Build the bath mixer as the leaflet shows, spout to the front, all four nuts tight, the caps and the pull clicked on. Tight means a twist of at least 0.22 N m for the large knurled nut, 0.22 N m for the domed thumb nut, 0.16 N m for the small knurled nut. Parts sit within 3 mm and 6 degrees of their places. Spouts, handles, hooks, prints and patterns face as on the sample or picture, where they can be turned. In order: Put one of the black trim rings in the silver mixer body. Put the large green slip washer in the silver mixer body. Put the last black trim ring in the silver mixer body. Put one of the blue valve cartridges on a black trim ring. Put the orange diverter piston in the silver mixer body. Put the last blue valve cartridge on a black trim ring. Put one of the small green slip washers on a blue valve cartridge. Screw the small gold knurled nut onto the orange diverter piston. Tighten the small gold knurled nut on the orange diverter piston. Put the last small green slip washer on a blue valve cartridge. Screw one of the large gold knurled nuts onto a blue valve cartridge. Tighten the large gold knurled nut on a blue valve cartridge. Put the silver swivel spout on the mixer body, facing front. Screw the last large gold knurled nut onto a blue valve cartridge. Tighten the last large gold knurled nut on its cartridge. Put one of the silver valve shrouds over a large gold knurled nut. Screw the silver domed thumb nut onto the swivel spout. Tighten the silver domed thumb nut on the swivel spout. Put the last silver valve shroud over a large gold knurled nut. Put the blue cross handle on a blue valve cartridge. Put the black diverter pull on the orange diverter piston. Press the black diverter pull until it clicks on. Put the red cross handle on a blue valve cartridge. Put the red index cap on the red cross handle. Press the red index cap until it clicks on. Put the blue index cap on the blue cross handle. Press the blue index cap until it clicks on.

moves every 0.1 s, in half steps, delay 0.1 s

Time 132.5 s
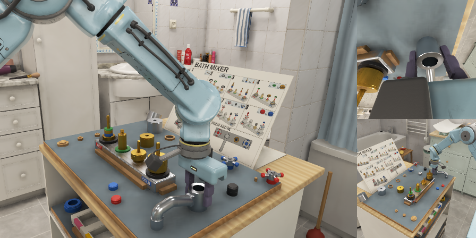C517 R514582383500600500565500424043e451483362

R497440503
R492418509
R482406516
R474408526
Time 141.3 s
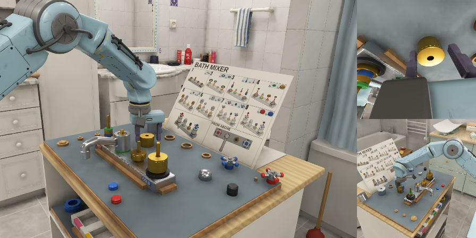C517 R476584457500600501592500538054e440496393

R500500500500502500460
R500500500500502500490
R500500500500500500490
R500500500500500500490
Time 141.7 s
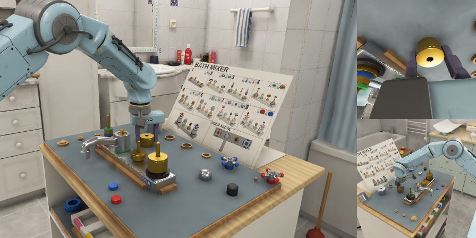C517 R477584457500600501593500537046e441497393

hold
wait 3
R500486500
R500470500500498500500
R498444499500492500500
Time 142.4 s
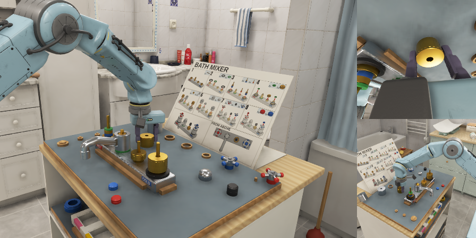C517 R477583457500600500593500537046e440496393

R495424497500486500500
R492424494500478500500
R489436491500468500500
R484444488500454500500
